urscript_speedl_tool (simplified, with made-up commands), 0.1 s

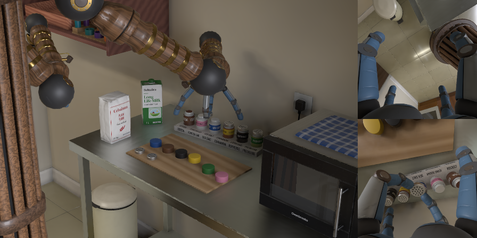R 111 881 2054, -1 100 -1, 18 1 98, 33, tips 0 -26 163, 121 0 175, 0 26 163, -122 0 174. L -513 825 2089, 0 100 0, 86 0 -52, 195, tips 0 110 179, 110 0 179, 0 -110 179, -110 0 179. Camera 988, 0 40 92, 100 0 0

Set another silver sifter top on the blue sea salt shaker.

right: speedl(in_tool([-0.062, 0.118, 0.039, 0.00, 0.00, 0.00]), a=5)
right: rq_move(232)
right: set_thumb([0.000, 0.000, 0.000])
right: set_index([0.000, 0.000, 0.000])
right: set_middle([0.000, 0.000, 0.000])
right: set_ring([0.000, 0.000, 0.000])
left: speedl(in_tool([0.000, 0.001, 0.000, 0.00, 0.00, 0.00]), a=5)
left: rq_move(0)
left: set_thumb([0.000, 0.000, 0.000])
left: set_index([0.000, 0.000, 0.000])
left: set_middle([0.000, 0.000, 0.000])
left: set_ring([0.000, 0.000, 0.000])
